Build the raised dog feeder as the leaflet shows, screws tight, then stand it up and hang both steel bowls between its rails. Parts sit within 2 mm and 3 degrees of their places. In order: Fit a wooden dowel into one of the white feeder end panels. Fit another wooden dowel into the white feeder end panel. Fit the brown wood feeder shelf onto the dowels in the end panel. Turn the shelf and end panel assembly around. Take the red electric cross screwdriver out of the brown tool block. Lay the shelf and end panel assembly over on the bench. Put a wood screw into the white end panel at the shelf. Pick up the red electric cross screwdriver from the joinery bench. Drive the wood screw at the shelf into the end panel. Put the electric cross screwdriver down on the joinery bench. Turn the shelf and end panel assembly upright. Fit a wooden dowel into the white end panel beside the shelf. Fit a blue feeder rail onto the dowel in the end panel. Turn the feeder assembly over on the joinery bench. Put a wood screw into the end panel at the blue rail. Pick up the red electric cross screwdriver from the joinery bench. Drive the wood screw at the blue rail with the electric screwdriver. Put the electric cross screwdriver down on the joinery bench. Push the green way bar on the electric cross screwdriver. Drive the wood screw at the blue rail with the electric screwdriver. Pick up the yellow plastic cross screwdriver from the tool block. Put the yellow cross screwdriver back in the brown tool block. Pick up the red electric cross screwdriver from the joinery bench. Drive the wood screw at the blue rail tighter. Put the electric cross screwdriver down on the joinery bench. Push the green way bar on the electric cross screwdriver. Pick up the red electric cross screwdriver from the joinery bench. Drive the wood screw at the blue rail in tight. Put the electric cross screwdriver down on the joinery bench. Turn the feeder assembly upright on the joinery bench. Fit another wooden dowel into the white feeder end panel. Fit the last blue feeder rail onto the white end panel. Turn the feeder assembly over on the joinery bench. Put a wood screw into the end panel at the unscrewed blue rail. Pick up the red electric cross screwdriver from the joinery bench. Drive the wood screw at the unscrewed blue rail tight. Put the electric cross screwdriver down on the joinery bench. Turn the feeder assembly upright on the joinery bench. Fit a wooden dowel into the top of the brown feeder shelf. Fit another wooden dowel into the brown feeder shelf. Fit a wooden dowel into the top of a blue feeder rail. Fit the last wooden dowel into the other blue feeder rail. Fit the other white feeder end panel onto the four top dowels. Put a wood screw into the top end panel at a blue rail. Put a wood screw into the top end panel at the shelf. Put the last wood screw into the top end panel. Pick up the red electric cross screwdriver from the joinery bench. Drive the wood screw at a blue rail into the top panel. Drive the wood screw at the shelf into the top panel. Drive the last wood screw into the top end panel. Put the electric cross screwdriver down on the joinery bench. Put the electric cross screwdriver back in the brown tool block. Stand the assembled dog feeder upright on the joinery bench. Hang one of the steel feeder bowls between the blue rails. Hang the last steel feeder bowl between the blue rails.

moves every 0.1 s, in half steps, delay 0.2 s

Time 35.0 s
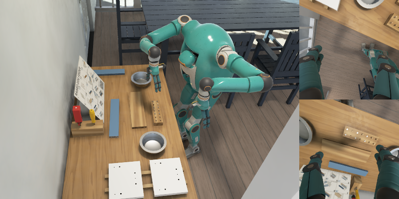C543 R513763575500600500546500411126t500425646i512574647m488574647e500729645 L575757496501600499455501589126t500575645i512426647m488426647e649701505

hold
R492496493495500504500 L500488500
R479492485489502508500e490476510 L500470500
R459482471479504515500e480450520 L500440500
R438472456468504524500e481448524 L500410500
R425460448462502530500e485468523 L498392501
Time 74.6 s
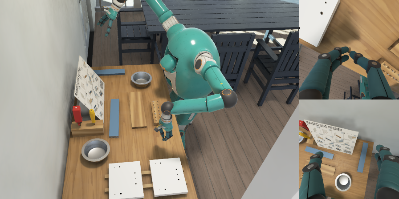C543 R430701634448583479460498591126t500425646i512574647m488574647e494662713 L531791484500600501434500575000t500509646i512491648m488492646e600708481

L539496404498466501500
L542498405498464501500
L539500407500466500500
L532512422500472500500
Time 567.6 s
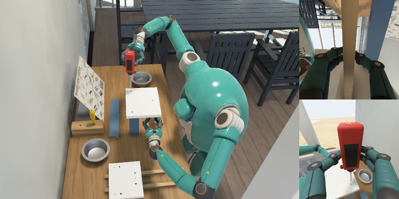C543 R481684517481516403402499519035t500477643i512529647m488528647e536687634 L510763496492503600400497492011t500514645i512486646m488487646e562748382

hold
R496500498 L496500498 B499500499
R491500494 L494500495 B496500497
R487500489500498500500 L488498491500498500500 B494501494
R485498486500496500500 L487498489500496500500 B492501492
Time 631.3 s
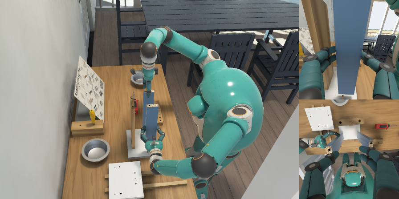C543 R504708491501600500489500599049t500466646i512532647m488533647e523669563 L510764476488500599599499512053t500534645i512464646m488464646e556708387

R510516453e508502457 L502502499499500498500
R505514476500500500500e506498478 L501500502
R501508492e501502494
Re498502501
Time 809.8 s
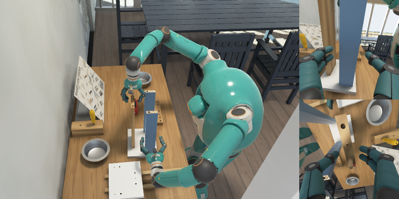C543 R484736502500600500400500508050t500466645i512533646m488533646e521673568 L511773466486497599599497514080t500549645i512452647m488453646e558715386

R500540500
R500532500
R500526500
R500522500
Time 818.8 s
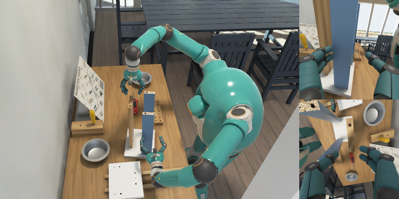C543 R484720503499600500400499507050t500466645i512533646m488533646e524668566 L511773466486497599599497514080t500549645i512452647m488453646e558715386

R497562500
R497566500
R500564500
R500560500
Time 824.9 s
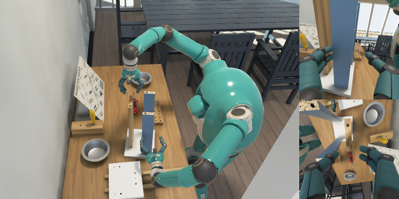C543 R482718503500600500400500504050t500466645i512533646m488533646e524668564 L511773466486497599599497514080t500549645i512452647m488453646e558715386

R502546560494496492500t500512500i500488500m500488500 L495482479499494498500
R503564582492494489500 L496488488500496500500
R503572595491492487500t500509497i500493498m500493498
R505576601491492487500t500502500i500497500m500498500e505536595 L500502500500500500500
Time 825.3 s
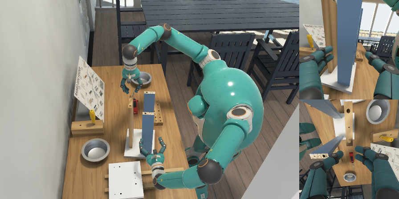C543 R483725512504600497400504501026t500478645i512521646m488521646e523670573 L509769461481498598598496519080t500549645i512452647m488453646e562711383

R506576600492492486500t500507498i500494499m500495499
R506576600492492486500t500519492i500485495m500485495
R508580598491492487500t500501500i500499500m500499500 L500502500
R514578587493488490500t500509496i500491497m500492497
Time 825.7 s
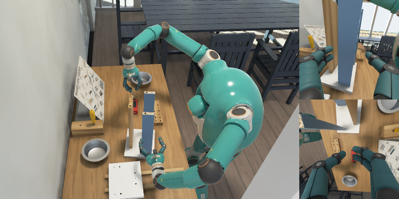C543 R484743536516598491401515494006t500489642i512512645m488513645e524681598 L509769460481498598598496519080t500549645i512452647m488453646e562711383

R525580568496484495500t500489505i500507503m500506503
R545586534500478503500e517524540
R562592507503470510500
R573594488505466516500
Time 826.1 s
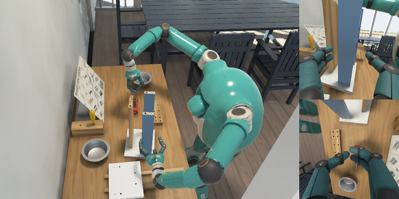C543 R488758550520597489403518484004t500490643i512510645m488511645e527688609 L509769460481498598598496519080t500549645i512452647m488453646e562711383

R577596483505466516500
R577594480505466516500
R575588480505466516500e485522489
R564576483503472515500e483522483
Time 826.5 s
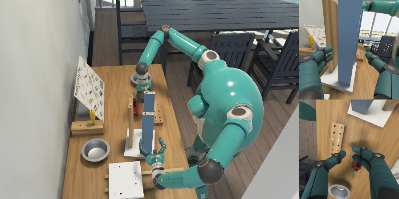C543 R504779548511599496408509461014t500484645i512515646m488515646e529693613 L509769460481498598598496519080t500549645i512452647m488453646e562711383

R551560488503478510500e484524485
R536540491500484507500
R521524495501490504500
R509512498
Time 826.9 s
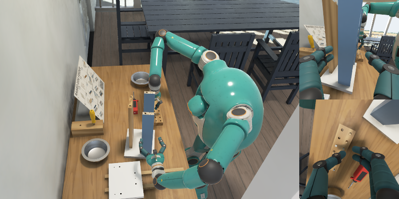C543 R516794545502600500418501443014t500483645i512515646m488515646e525698610 L509769460481498598598496519080t500549645i512452647m488453646e562711383

R503506500
hold
hold
hold
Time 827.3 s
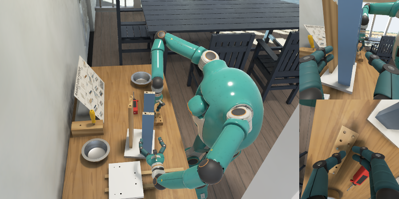C543 R518796544500600500419500441014t500483645i512515646m488515646e524700609 L509769460481498598598496519080t500549645i512452647m488453646e562711383

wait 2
R500508500
R500516500
R501528502
R501534502
R501532502
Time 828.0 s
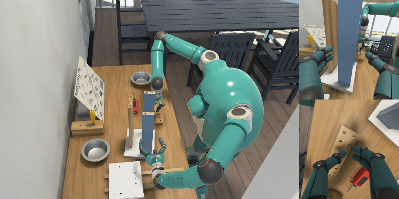C543 R518799544500600500419500441014t500483645i512515646m488515646e524701609 L509769460481498598598496519080t500549645i512452647m488453646e562711383

R498526501
R500516500
R500508500
hold
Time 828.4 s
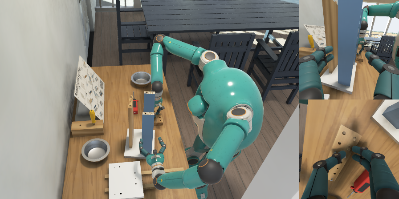C543 R518805545500600500419500441014t500483645i512515646m488515646e523706608 L509769460481498598598496519080t500549645i512452647m488453646e562711383

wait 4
R500502500
R500504500
R500506500
R500508500
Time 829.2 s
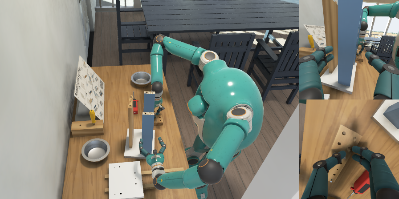C543 R518806545500600500419500441014t500483645i512515646m488515646e523707608 L509769460481498598598496519080t500549645i512452647m488453646e562711383

R500508500
hold
hold
hold
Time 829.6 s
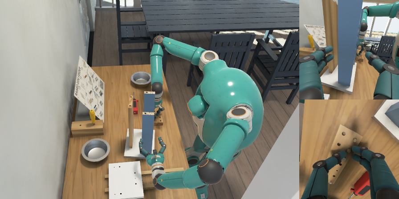C543 R518807545500600500419500441014t500483645i512515646m488515646e522708607 L509769460481498598598496519080t500549645i512452647m488453646e562711383

Rt500504500i500496500m500496500
hold
Rt500504500i500496500m500496500
Rt500504500i500496500m500496500
Rt500504500i500496500m500496500
Rt500504500i500496500m500496500
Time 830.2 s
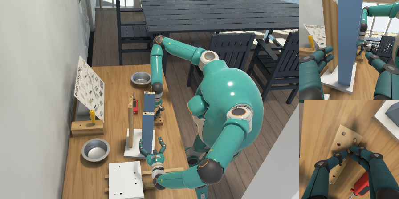C543 R518808545500600500419500441007t500487645i512511646m488511646e522708607 L509769460481498598598496519080t500549645i512452647m488453646e562711383

Rt500504500i500495500m500496500
Rt500499500i500501500m500496500
R500502500t500501499i500499499m500501500
hold
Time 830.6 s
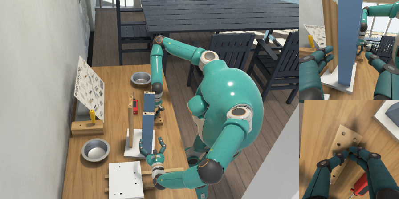C543 R518807545500600500419500441000t500491646i512509647m488507646e522708607 L509769460481498598598496519080t500549645i512452647m488453646e562711383

Rm500501500
Ri500498500
hold
Rt500501500
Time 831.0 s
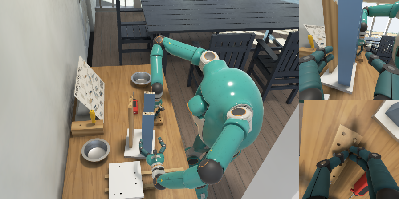C543 R518808545500600500419500441001t500491645i512509647m488507646e522708607 L509769460481498598598496519080t500549645i512452647m488453646e562711383

hold
R500500500
R500498500
R500494500
R499488498
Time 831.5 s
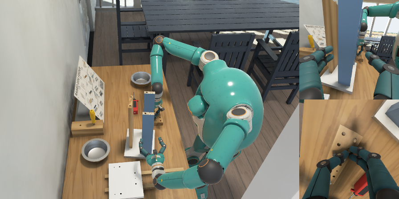C543 R518808545500600500419500441001t500490645i512509647m488507646e522708607 L509769460481498598598496519080t500549645i512452647m488453646e562711383

R499484498
R500482500
R500482500
R500484500
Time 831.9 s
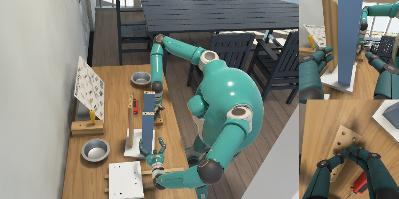C543 R518805545500600500419500441001t500490645i512509647m488507646e523706608 L509769460481498598598496519080t500549645i512452647m488453646e562711383

R500488500
hold
R500498500
hold
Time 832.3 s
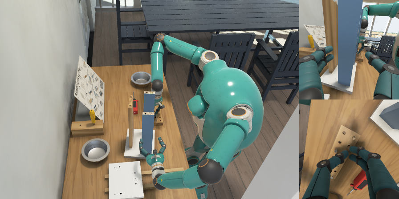C543 R518802545500600500419500441001t500490645i512509647m488507646e523704609 L509769460481498598598496519080t500549645i512452647m488453646e562711383

hold
R500496500
R500490500
R500476500e504478502
R498460501
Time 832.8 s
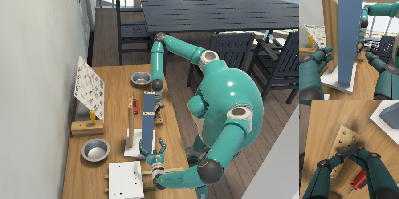C543 R518801545500600500419500441001t500490645i512509647m488507646e523704609 L509769460481498598598496519080t500549645i512452647m488453646e562711383

R489444505500504500500
R479432508500510500500
R467424512500514500500
R459418515500518500500
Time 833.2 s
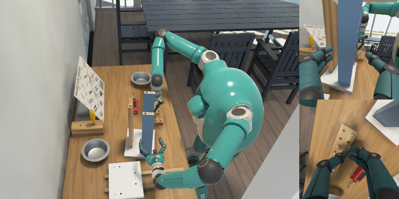C543 R517791545500600500418500443001t500490645i512509647m488507646e525698610 L509769460481498598598496519080t500549645i512452647m488453646e562711383

R455414513500520500500
R456414508502518499500e518458504
R461412494502514499500e509456488
R467410479500508500500
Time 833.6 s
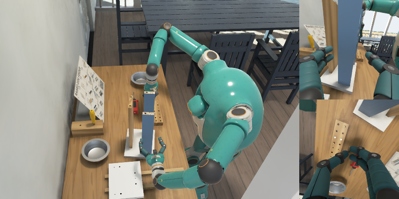C543 R508773548500600500411500454001t500490645i512509647m488507646e531690615 L509769460481498598598496519080t500549645i512452647m488453646e562711383

R472410469500506500500
R474410465
R473408463500504500500
R473410463500504500500e493464460
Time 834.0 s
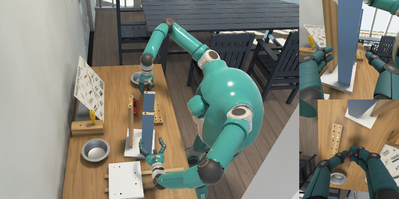C543 R501754543500600500408500460001t500490645i512509647m488507646e532682612 L509769460481498598598496519080t500549645i512452647m488453646e562711383

R474408462500504500500e495460456
R474408462500504500500
R474408462500504500500
R474410462501504502500
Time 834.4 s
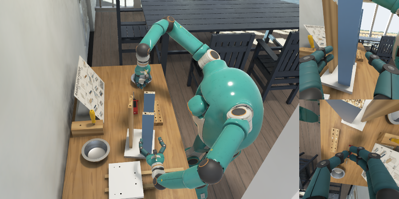C543 R495734535500600500407500463001t500490645i512509647m488507646e531674603 L509769460481498598598496519080t500549645i512452647m488453646e562711383

R475414459501506502500
R477424452500508500500
R480448435500514500500e492476424
R482470419500520500500e489482411
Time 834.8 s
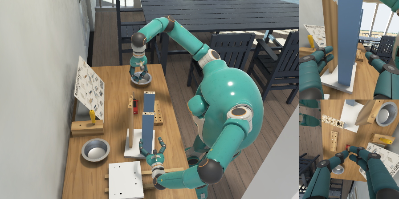C543 R490714527500600500406500466001t500490645i512509647m488507646e529668592 L509769460481498598598496519080t500549645i512452647m488453646e562711383

R485488405500524500500e489492404
R485496399501526502500
R487506401501526502500
R489506404500526503500
